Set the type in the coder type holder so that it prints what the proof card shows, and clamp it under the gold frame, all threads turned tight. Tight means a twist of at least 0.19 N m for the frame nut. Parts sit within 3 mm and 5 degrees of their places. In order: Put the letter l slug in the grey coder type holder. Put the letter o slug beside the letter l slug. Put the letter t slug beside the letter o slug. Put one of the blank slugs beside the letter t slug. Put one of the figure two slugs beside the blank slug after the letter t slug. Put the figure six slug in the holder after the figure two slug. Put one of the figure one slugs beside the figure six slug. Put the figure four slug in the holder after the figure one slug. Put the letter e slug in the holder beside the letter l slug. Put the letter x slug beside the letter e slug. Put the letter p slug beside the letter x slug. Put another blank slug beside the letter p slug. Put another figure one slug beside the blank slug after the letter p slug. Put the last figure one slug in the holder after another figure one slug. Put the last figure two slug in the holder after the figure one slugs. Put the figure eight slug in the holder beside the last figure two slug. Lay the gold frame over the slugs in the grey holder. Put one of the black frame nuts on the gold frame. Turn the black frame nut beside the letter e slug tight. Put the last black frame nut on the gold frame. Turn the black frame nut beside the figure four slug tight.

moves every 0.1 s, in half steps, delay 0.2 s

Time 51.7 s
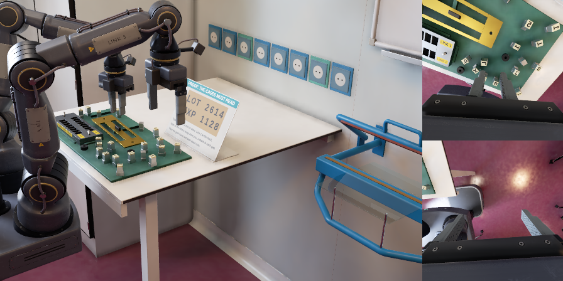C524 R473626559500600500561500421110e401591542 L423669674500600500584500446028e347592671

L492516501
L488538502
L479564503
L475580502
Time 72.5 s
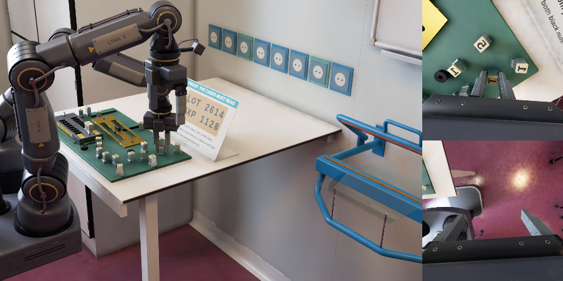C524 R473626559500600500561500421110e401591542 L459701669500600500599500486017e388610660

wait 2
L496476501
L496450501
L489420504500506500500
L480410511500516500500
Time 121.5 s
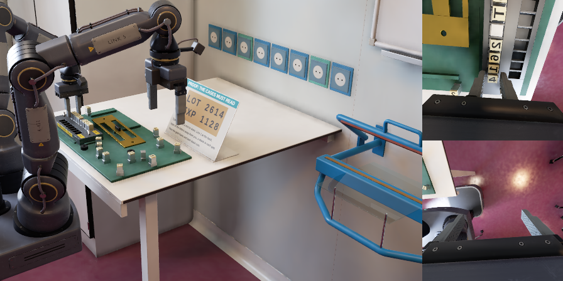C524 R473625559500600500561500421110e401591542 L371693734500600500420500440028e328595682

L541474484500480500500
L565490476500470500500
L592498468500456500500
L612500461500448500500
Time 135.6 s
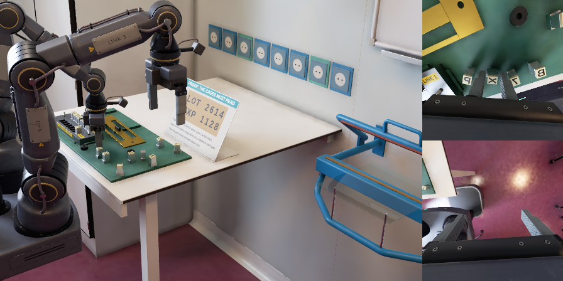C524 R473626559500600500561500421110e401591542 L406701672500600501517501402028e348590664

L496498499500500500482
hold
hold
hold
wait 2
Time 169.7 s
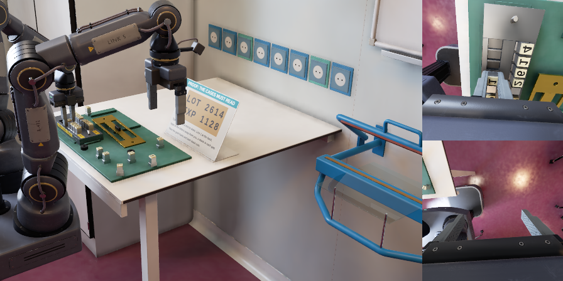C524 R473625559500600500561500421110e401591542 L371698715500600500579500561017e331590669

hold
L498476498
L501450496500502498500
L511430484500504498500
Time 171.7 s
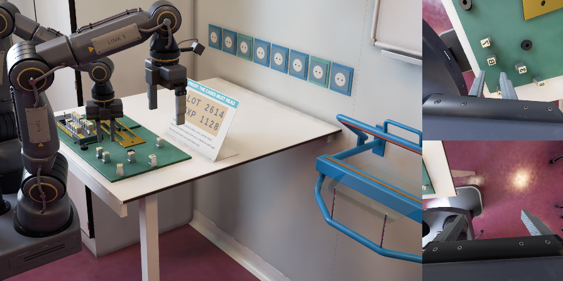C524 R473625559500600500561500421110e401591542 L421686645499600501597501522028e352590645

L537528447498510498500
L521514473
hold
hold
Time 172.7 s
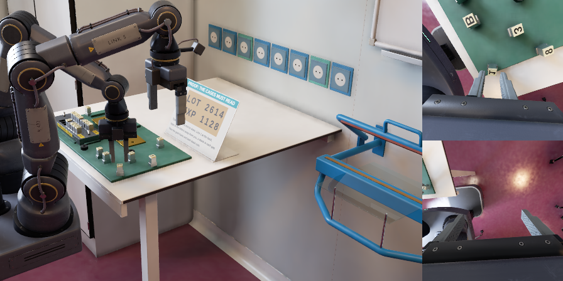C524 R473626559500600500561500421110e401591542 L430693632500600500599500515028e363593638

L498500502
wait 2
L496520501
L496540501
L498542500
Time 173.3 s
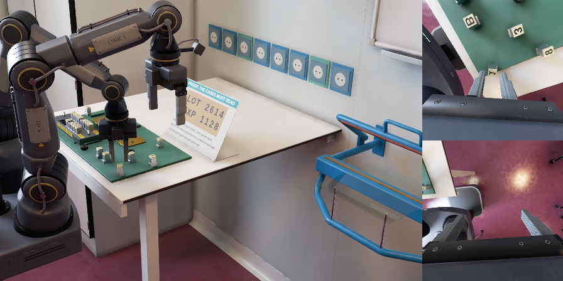C524 R473626559500600500561500421110e401591542 L430693633500600500599500515028e363593638

L498528500
L498514502
L496504501
hold
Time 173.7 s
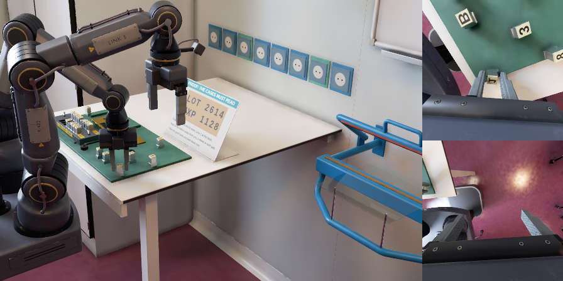C524 R473626559500600500561500421110e401591542 L430701633500600500599500515028e367595637

L498498500500500500482
hold
hold
hold
hold
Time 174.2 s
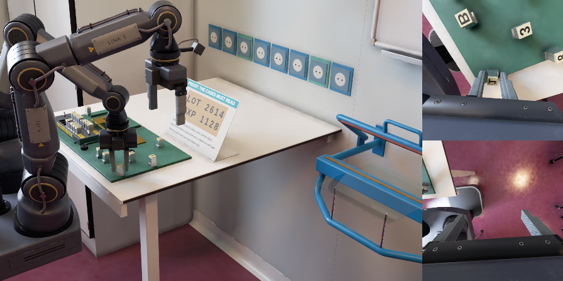C524 R473626559500600500561500421110e401591542 L430701633500600500599500515021e367595637

hold
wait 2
L496476499
L496450501
L493420507
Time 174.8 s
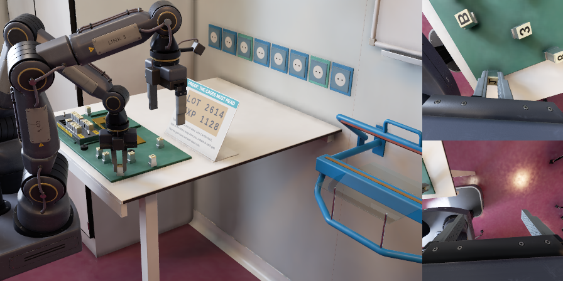C524 R473626559500600500561500421110e401591542 L430701633500600500599500515017e367595637

L487412516500498500500
L474438534500494500500
L459476554500490500500
L443498578500486500500
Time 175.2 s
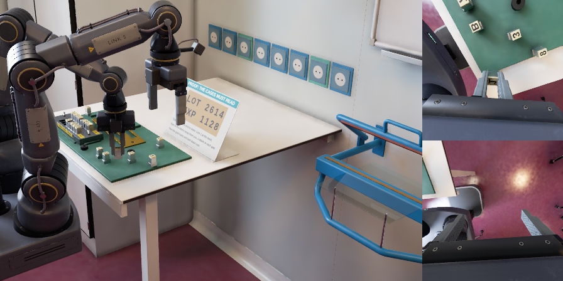C524 R473626559500600500561500421110e401591542 L428685635500600500599500516017e359592640

L432500592500484500500
L425498601502484500500
L425500601502484500500
L425500601500484500500
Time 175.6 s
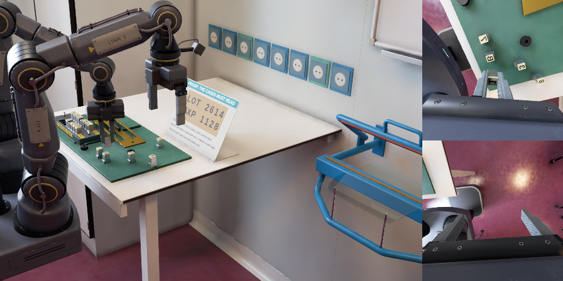C524 R473626559500600500561500421110e401591542 L415684654500600500596500527017e345588651

L425500599500484502500
L425498599502484502500
L425498601502484500500
L425498601502484500500
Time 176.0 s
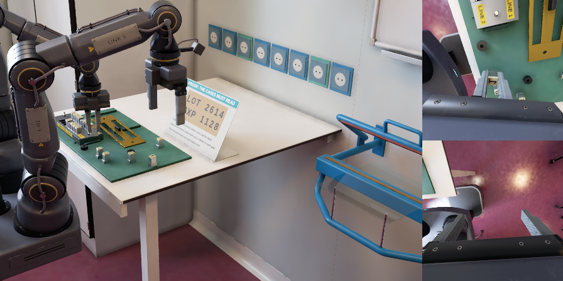C524 R473626559500600500561500421110e401591542 L401684672500600499593500537017e335588660

L425500603502482500500
L425500601502482502500
L427500602502484500500
L430498596502484500500
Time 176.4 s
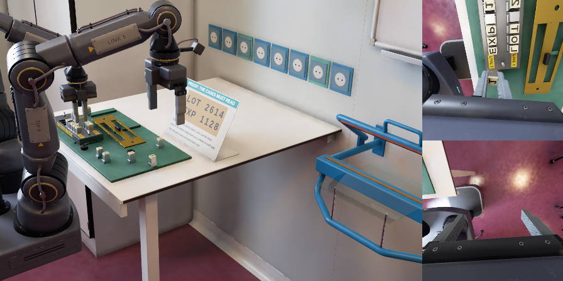C524 R473625559500600500561500421110e401591542 L386684693501600500588500548017e321591668

L435498587500486500500
L448498569500488502500
L463498553502492500500
L476498535502494500500
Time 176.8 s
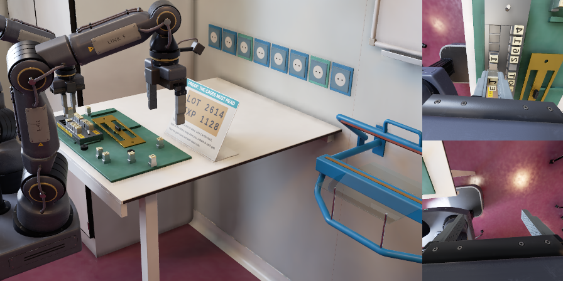C524 R473625559500600500561500421110e401591542 L371684713500600499582500558017e315592670

L482500523
L490504513
L495512505
L498530502e539490494
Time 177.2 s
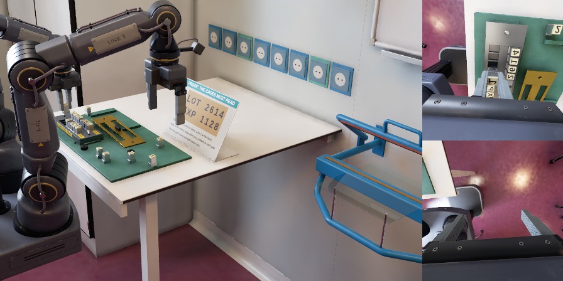C524 R473625559500600500561500421110e401591542 L367684719500600500580500560017e317592670

L500546500
L500542500
L496528499500498500500
L498512500
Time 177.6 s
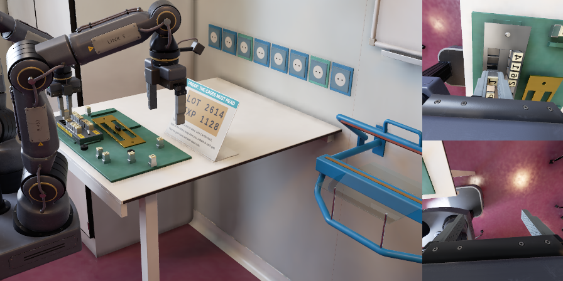C524 R473626559500600500561500421110e401591542 L367692719500600500580500560017e326590669

L498504498
hold
hold
hold
hold
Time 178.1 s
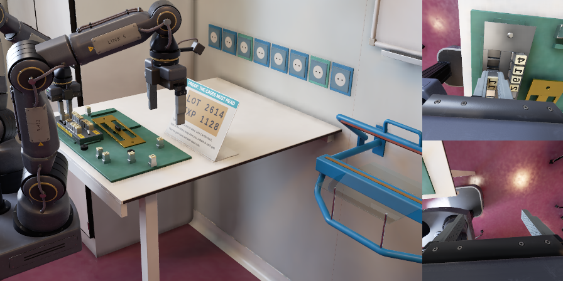C524 R473625559500600500561500421110e401591542 L367694719500600500580500561017e328590669

hold
L500498498
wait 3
L498500500
L498502500
L498506498
L498508498
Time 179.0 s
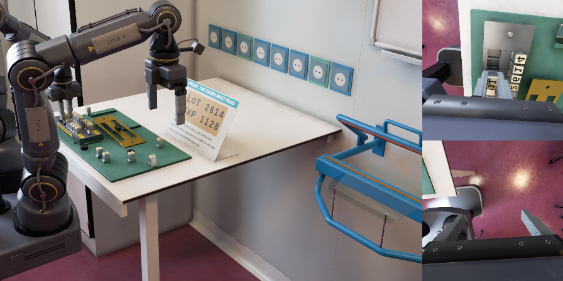C524 R473625559500600500561500421110e401591542 L367694719500600500580500561017e328590669

L498510500
L498510500
L498512500
L498510498
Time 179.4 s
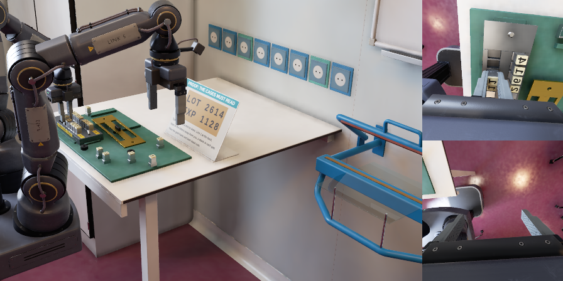C524 R473625559500600500561500421110e401591542 L367696719500600500579500561017e330590669

L498506498
hold
hold
L498500500500500500511
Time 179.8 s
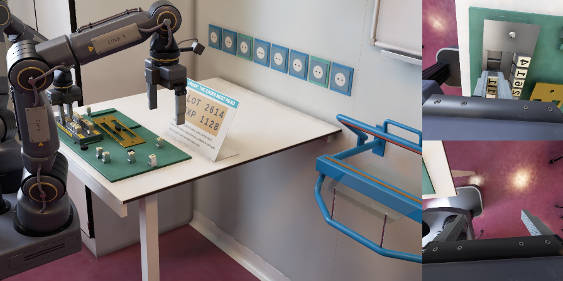C524 R473625559500600500561500421110e401591542 L367698719500600500579500561017e332590670

hold
hold
hold
hold
hold
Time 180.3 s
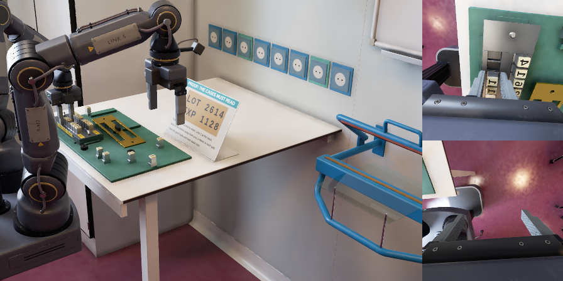C524 R473625559500600500561500421110e401591542 L367698719500600500579500561028e332590670

L500476500
L500454500500502500500
L499448504500508500500
L500458512500516500500
L508476528500534500500
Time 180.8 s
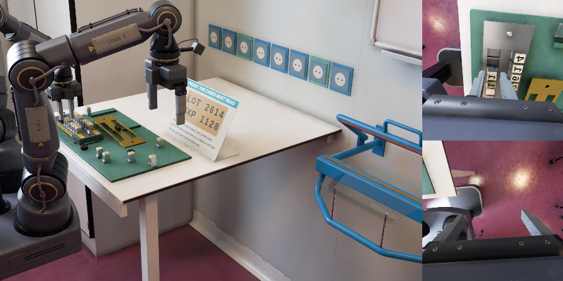C524 R473625559500600500561500421110e401591542 L368692719500600500580500560028e327590669

L513490545500552500500
L518498564500574500500
L522500577500592500500
L525500583500598500500
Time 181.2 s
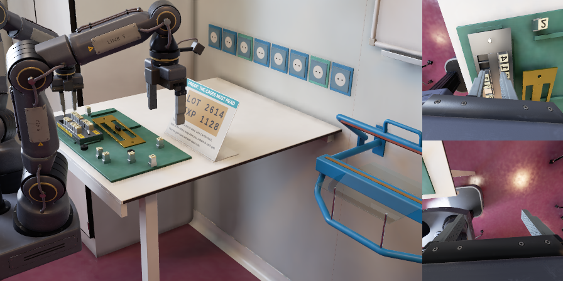C524 R473625559500600500561500421110e401591542 L370688728500600500596500526028e334591671

L525502583500600498500
L523508583500602498500
L522516578502598498500
L518522566502580500500
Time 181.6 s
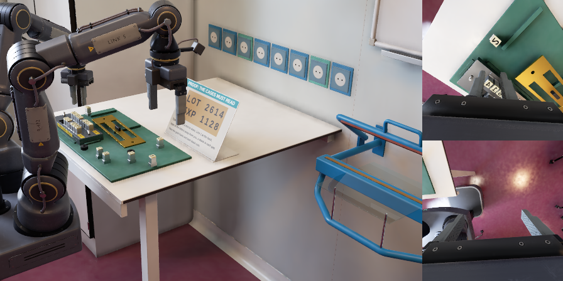C524 R473625559500600500561500421110e401591542 L376688746500600499590500457028e346596682

L511520544502554500500
L506512523500530498500
hold
hold
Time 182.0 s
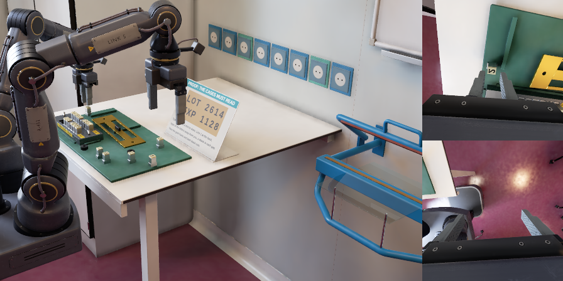C524 R473625559500600500561500421110e401591542 L379693756500600499564499423028e351602691

L498498498502500500500
hold
hold
L498520498
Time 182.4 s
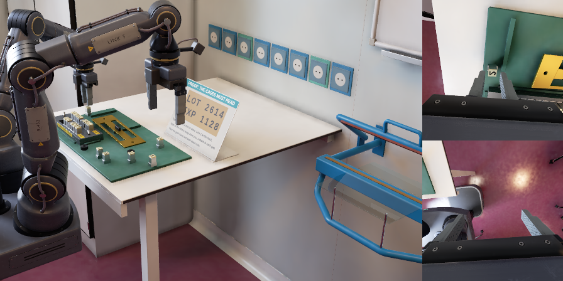C524 R473625559500600500561500421110e401591542 L379693756500600500563500423028e351602691

L498540498
L498542498
L498528500
L498512500
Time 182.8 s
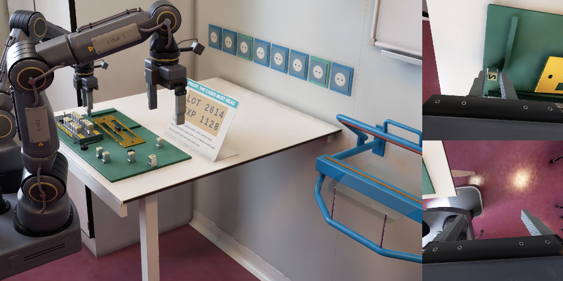C524 R473625559500600500561500421110e401591542 L379699756500600500563500423028e352603693

hold
L498500498
L498500498500500500482
hold
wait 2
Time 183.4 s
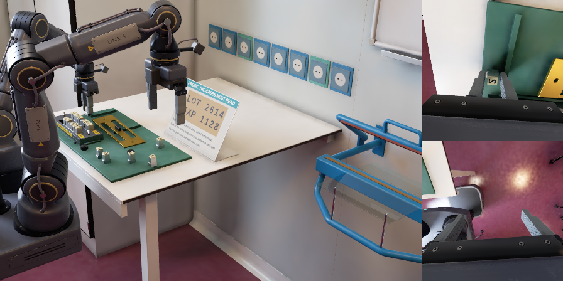C524 R473625559500600500561500421110e401591542 L379701756500600500563500423028e353604693

hold
hold
hold
hold
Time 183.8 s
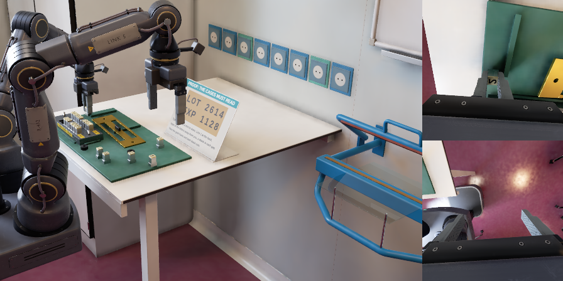C524 R473625559500600500561500421110e401591542 L379701756500600500563500423017e353604693

L498474500
L498448498500498500500e493488481
L497418493500492500500e484478471
L494404485500484500500e477474466
L486420473500466500500
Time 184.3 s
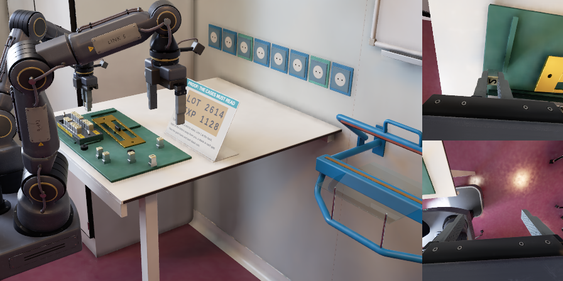C524 R473625559500600500561500421110e401591542 L379692756500600500565500424017e351601690

L480450458500448500500
L475476443500426500500
L471490430500410500500
L466498424498402500500
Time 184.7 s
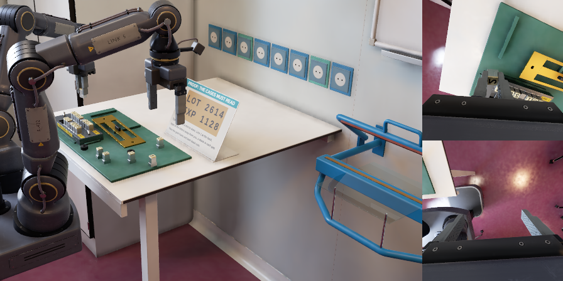C524 R473625559500600500561500421110e401591542 L376680750500600501584500445017e346596683

L466500424498402500500
L465500426498402500500
L469498430500406500500
L473498441500420500500
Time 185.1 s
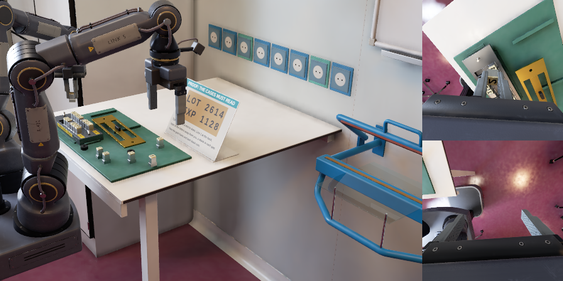C524 R473625559500600500561500421110e401591542 L369679734500600500599500512017e333591673

L481502456498442500500
L488522476498468500500
L495544491
L498556500
